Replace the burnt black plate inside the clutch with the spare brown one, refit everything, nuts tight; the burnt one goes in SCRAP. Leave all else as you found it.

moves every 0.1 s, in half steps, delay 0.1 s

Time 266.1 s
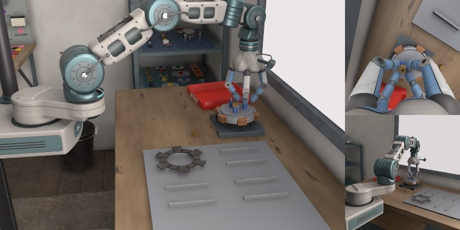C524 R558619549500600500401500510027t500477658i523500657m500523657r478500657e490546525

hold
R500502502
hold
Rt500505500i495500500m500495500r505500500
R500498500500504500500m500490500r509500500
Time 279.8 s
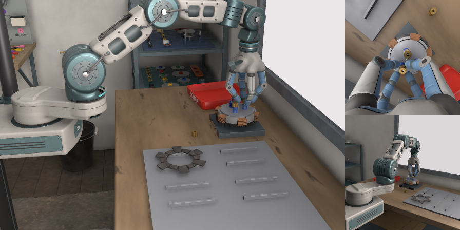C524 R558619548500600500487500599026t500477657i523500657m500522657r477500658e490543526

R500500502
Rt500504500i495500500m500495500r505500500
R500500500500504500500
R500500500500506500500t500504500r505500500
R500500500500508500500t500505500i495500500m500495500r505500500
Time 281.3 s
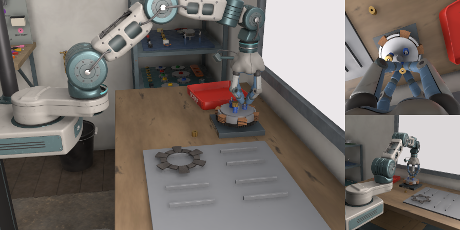C524 R558620548500600500588500547012t500484656i516500657m500516657r485500657e490541528

R500498500500618502500
R500498500500618500500e499498504
R500498500500618500500
R500498500500618500500
R500498500500620500500
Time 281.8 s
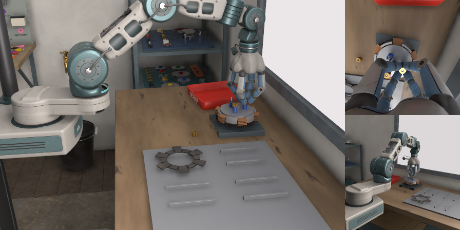C524 R558620548500600500583500444012t500484656i516500657m500516657r485500657e490540530

R500498500500620500500
R500498500500618500500
R500498500500618500500
R500498500500618500500
R500498500500618500500
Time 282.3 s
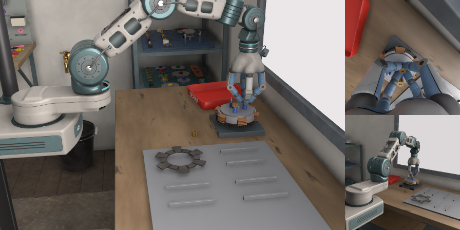C524 R558620548500600500489500401012t500484656i516500657m500516657r485500657e489539534

R500498500500620500500
R500498500500620500500
R500498500500610500500
R500498500498570500500
R500498500498528500500
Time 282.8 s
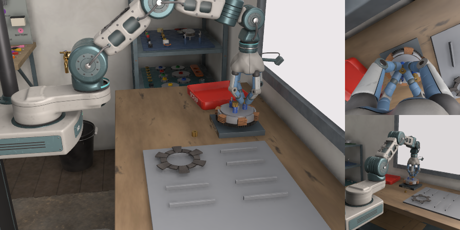C524 R558620549500600501409500458012t500484656i516500657m500516657r485500657e488539537

hold
hold
hold
hold
hold
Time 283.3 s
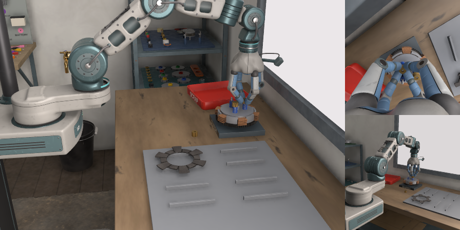C524 R558620549499600500407499463012t500484656i516500657m500516657r485500657e488539537

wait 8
Rt500507496i487500493m500487493r513500492
Rt500501500i501500500m500501500r501500500
Rt500498500i502500500m500502500r498500500
Rt500496500i504500500m500504500r496500500
R500498498t500493500i506500500m500506500r492500500
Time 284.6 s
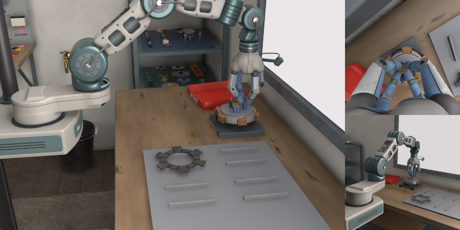C524 R558619549500600500407500463016t500483657i518500657m500518657r483500658e488539537

Rt500493501i506500500m500507500r492500500
R500500500t500496501m500505500r495500500
hold
R500494500
R500482500
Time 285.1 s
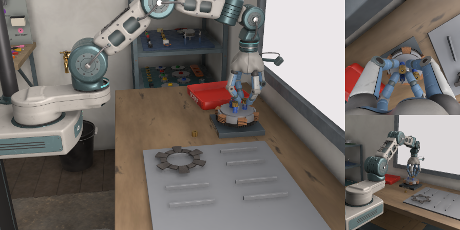C524 R558619548500600500407500463030t500475657i524500657m500525657r475500657e488539537

R500472500
R500466500
R496466499500494500500
R491470496500482500500
R480478492500462500500e482476484
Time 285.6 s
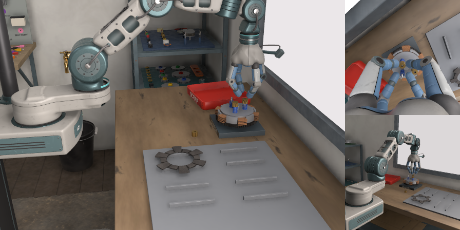C524 R558612548500600500408500462031t500475657i525500657m500525657r475500657e487537537

R469486489500436500500
R457490483500414500500
R449494483500398500500
R447500481500388500500
R446506478500386502500
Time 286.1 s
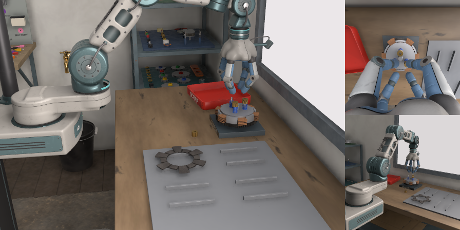C524 R549609545500600500448500414031t500475657i525500657m500525657r475500657e479528532

R444512478500386502500
R444518480500386502500
R444526480500386500500
R444534480500386500500
R444540480500384502500
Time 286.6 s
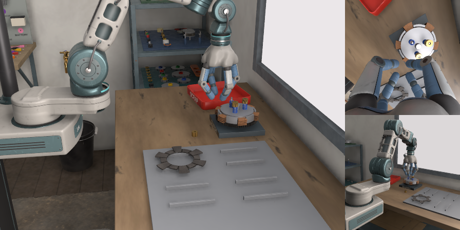C524 R534613540501600500549500413031t500475657i525500657m500525657r475500657e468521525

R444544480500384502500
R448544479500392500500
R453540482500404500500e487496470
R464536486500424500500
R475530489500450500500
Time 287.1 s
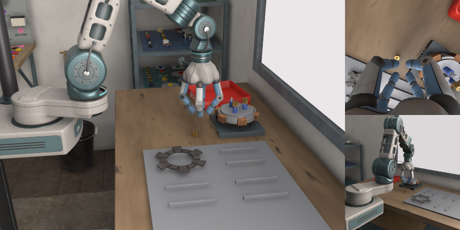C524 R520624535500600500600500495031t500475657i525500657m500525657r475500657e462519517

R487520497500472502500
R496510499
hold
hold
hold
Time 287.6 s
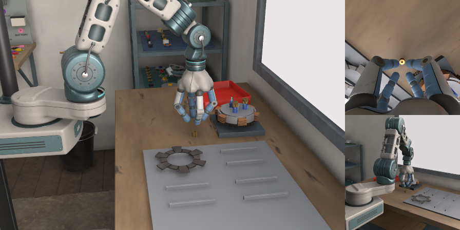C524 R516629533500600500598500520031t500475657i525500657m500525657r475500657e462519516

hold
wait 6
R500514500
R500528500498500498500
R500536498
R498536498500500500500
